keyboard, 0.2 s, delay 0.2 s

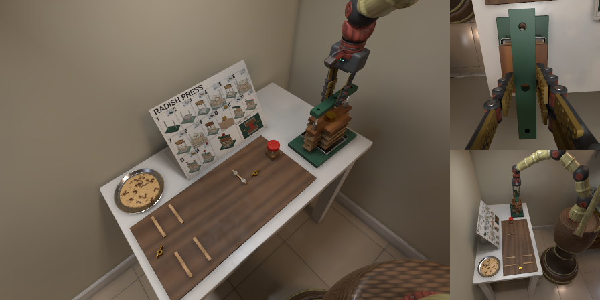R 316 561 646, -1 100 0, -61 -1 79, 31. Camera 801, -6 78 62, 100 8 0

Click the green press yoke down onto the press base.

> x31
